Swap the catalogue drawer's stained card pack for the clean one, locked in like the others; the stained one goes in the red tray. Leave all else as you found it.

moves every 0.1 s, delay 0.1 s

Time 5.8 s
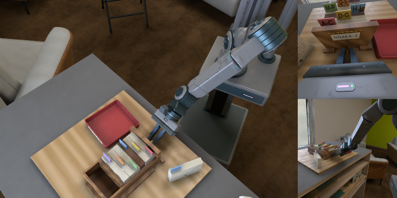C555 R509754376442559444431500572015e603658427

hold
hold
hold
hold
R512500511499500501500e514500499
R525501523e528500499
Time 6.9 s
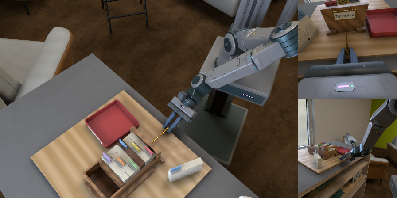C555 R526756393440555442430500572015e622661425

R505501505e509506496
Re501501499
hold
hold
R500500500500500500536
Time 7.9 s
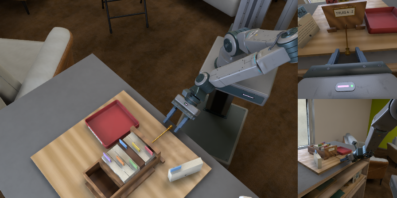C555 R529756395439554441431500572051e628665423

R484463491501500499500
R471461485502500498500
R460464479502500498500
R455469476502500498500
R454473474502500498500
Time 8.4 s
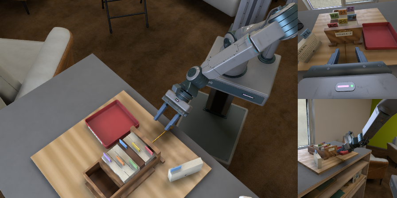C555 R516739388441556442430500572051e619652436

R452477472502500498500
R452481470502500498500
R451486469501500498500e453507499
R456492470501500498500e460514490
R464500473501500498500
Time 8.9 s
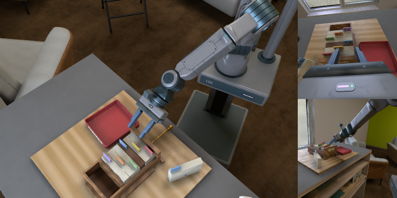C555 R492729373442560444431500572051e596649440

R477504480
R490504490
hold
hold
hold
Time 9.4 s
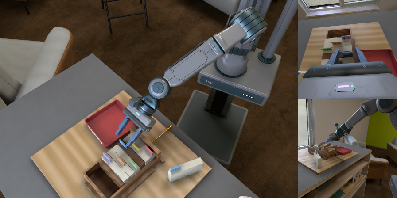C555 R484729366443561445431501572051e587655435

hold
hold
R499508497
R497515495
R496518494
R496514496500499500500
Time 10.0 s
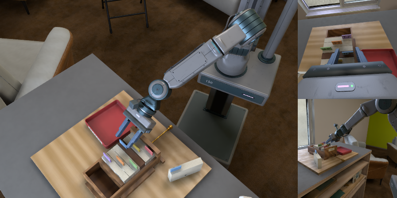C555 R483732365443561445431501572051e586657433

R498508498
hold
hold
hold
hold
R500500500500500500497
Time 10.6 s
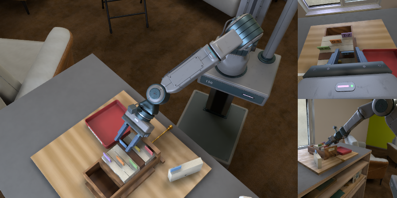C555 R482736364444561444430501571051e584659431

R500500500500500500496
R500500501500500500497
hold
R500499500500500500497
hold
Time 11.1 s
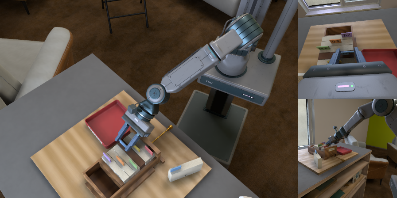C555 R482736364444561444430501571042e584659431

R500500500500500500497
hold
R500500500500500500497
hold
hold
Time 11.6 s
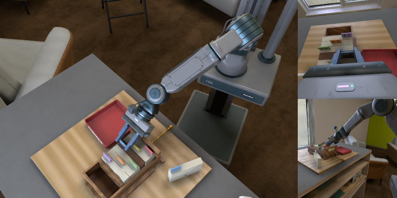C555 R482736364444561444430501571040e584659431

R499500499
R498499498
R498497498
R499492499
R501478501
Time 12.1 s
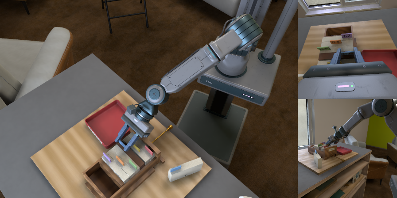C555 R482736363444561444430500571039e584659431

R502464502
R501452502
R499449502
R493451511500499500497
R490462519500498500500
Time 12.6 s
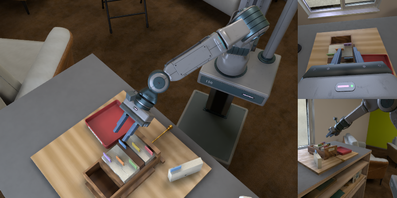C555 R482715364444561444430501571037e589654435

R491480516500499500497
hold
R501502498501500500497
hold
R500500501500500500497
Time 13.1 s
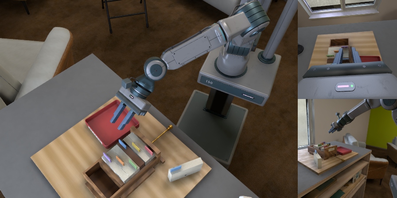C555 R479708369445561444429500570028e589652439

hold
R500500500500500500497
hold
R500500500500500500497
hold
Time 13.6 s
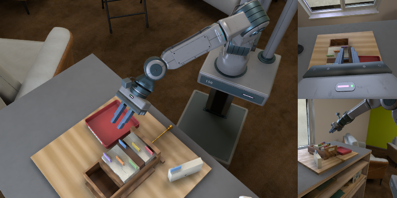C555 R479708369445561443429500570019e589652439

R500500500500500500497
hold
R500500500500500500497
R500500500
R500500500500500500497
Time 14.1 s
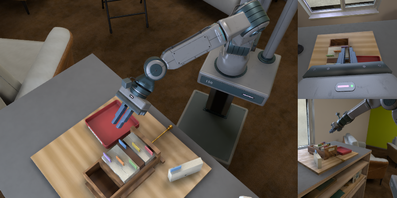C555 R479708369445561443429500570013e589652439

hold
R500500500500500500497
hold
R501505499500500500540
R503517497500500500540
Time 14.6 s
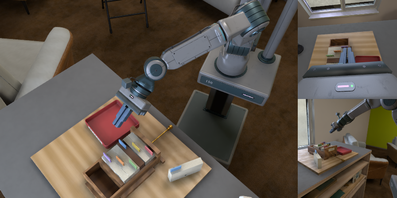C555 R479708369445561443429500570005e589652438

R506530495500501500532
R508540492
R508542492500501500500
R506536494500501500500
R505525496500501499500
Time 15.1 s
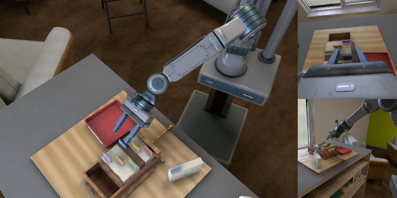C555 R482725366444561444430500571051e587653437

R503513498
hold
hold
hold
hold
R498507498
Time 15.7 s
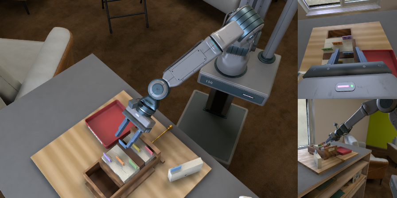C555 R483730365444562445430501572051e585655436

R496515497
R496518497500500501500
R497513498
R499507500
R499503500
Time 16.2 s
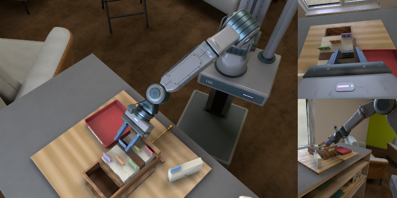C555 R482736364443561445430500572051e582657434

hold
hold
R500499500499500500497
hold
hold
R500500500500500500497
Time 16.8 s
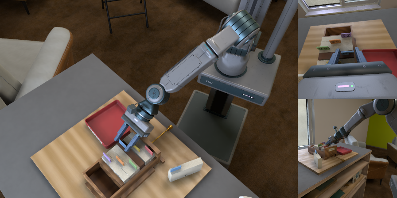C555 R482736364443561444430501572048e582657434

hold
R500500500500500500497
Re502501498
R500500500500500500497
hold
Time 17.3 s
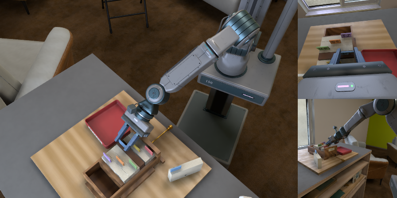C555 R482736364443561444430501572042e582658434

R500500500500500499497
hold
R500500500500500500500
hold
R501499500
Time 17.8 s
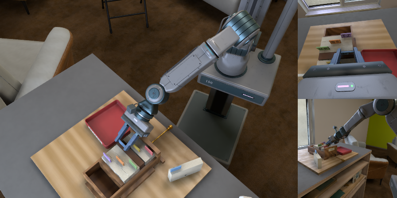C555 R482736364444561444430501572040e582658434

R501497500
R501492501
R500489501
R500491501
hold
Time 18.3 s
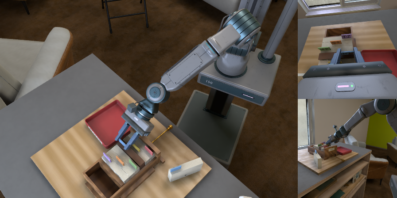C555 R482734364443561444430501572039e582656435

hold
hold
R500493500
R501484499
R501470499
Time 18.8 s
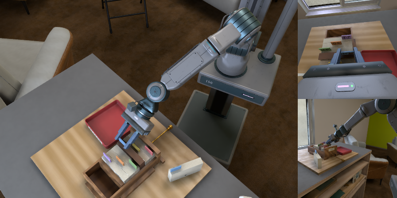C555 R482732364443561444430501572039e583656435

R500459501
R497450506
R493449513500499500500
R485459528500498500500
R477474542500497500500e488489521
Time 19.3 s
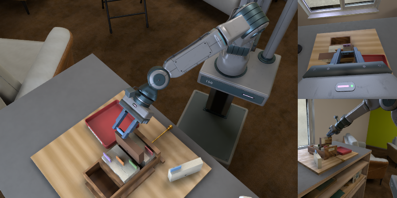C555 R481712366444561444430500571039e589652438

R471490551499497500500e481491523
R471502551499496500500
R473513549499496500500
R474522548500497500500
R478533542500497500500
